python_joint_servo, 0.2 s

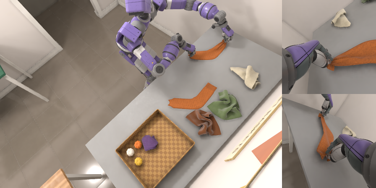R joints 90 21 -81 118 27 -88 69, 452 62 52, 3 1 -100, 94 35 3, 0, tips 16 46 122, 22 57 125, 3 54 124, -12 51 122. L joints 89 46 -56 72 61 -57 10, 665 294 51, 0 0 -100, -98 19 0, 0, tips 15 -49 121, 23 -53 125, 4 -53 124, -12 -51 122. Torso joints 386. Base. Camera 773 -841 1311, -36 27 -89, 85 50 -19
right.servo_j([1.567, 0.361, -1.406, 2.058, 0.478, -1.532, 1.205])
right.gripper.move(0.000)
right.move_thumb(0.016, 0.046, 0.122)
right.move_index(0.022, 0.057, 0.125)
right.move_middle(0.003, 0.054, 0.124)
right.move_ring(-0.012, 0.051, 0.122)
left.servo_j([1.555, 0.800, -0.984, 1.261, 1.060, -0.990, 0.180])
left.gripper.move(0.000)
left.move_thumb(0.015, -0.049, 0.121)
left.move_index(0.023, -0.053, 0.125)
left.move_middle(0.004, -0.053, 0.124)
left.move_ring(-0.012, -0.051, 0.122)
torso.move(0.386)
base.move(0.000, 0.000, 0.000)

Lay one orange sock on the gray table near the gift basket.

right.move_thumb(0.018, 0.066, 0.112)
right.move_index(0.020, 0.042, 0.119)
right.move_middle(0.004, 0.048, 0.121)
left.gripper.move(0.001)
left.move_thumb(0.018, -0.064, 0.113)
left.move_index(0.020, -0.039, 0.119)
left.move_middle(0.005, -0.048, 0.122)
left.move_ring(-0.012, -0.049, 0.122)
